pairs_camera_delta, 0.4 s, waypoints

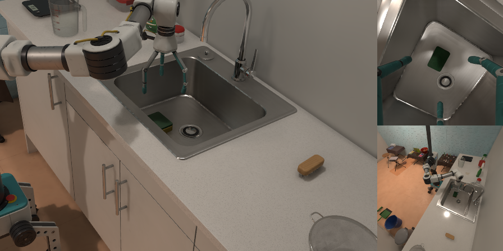R -90 -145 1710, -8 79 61, 80 -32 51, 141, tips 0 -77 199, 66 38 200, -66 38 200. Base. Camera 1852, 8 -79 -60

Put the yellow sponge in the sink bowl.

position x=-24 y=-66 z=-81 rotation rx=-0.1 ry=-0.7 rz=-0.3 grip=+34 thumb thumb_x=+0 thumb_y=-19 thumb_z=+0 index index_x=+17 index_y=+10 index_z=+0 middle middle_x=-17 middle_y=+10 middle_z=+0 | base forward=+0 left=+0 turn_left=+0.0
